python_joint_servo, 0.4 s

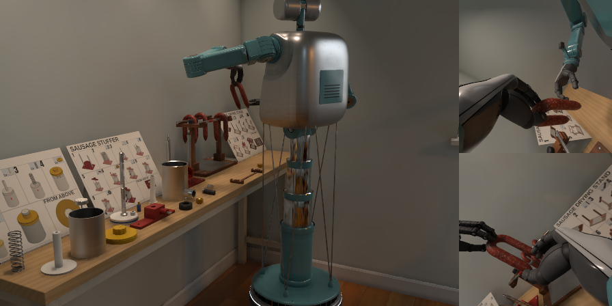R joints -4 40 -41 124 7 -6 114, 330 -23 1158, 7 100 1, 99 -7 -13, 38, tips 15 20 124, 21 74 125, 4 73 125. L joints 66 55 -64 129 85 -45 -16, 371 69 1259, 23 -30 -93, -11 94 -33, 20, tips 16 -29 124, 21 -64 125, 4 -63 126. Torso joints 520. Base. Camera -1378 1735 1376, 72 -67 -20, -68 -73 0
right.servo_j([-0.074, 0.693, -0.717, 2.164, 0.118, -0.104, 1.997])
right.gripper.move(0.038)
right.move_thumb(0.015, 0.020, 0.124)
right.move_index(0.021, 0.074, 0.125)
right.move_middle(0.004, 0.073, 0.125)
left.servo_j([1.157, 0.964, -1.119, 2.253, 1.487, -0.792, -0.282])
left.gripper.move(0.020)
left.move_thumb(0.016, -0.029, 0.124)
left.move_index(0.021, -0.064, 0.125)
left.move_middle(0.004, -0.063, 0.126)
torso.move(0.520)
base.move(0.000, 0.000, 0.000)

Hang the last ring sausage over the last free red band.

right.servo_j([-0.115, 0.782, -0.668, 2.176, 0.152, -0.033, 2.016])
right.move_thumb(0.015, 0.021, 0.124)
left.servo_j([1.266, 1.100, -1.086, 2.260, 1.464, -1.006, -0.245])
left.gripper.move(0.005)
left.move_thumb(0.017, -0.047, 0.119)
left.move_index(0.020, -0.053, 0.121)
left.move_middle(0.005, -0.055, 0.122)
